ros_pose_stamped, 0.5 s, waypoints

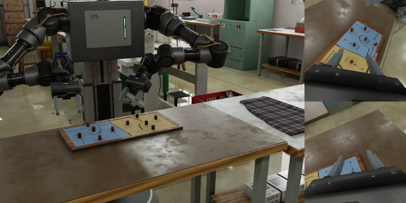R 456 -248 141, 76 -6 -65, -8 -100 0, 70. L 365 10 119, 34 -66 -67, -89 -47 0, 70. Camera 1723 -382 563, -89 33 -30, 35 94 -1
right_pose: {position: {x: 0.4562, y: -0.2476, z: 0.1413}, orientation: {x: 0.908, y: -0.036, z: 0.418, w: 0.015}}
right_gripper: {position: 0.0696}
left_pose: {position: {x: 0.3653, y: 0.0100, z: 0.1188}, orientation: {x: 0.783, y: -0.472, z: 0.347, w: 0.211}}
left_gripper: {position: 0.0703}

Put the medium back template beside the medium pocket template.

finished: true
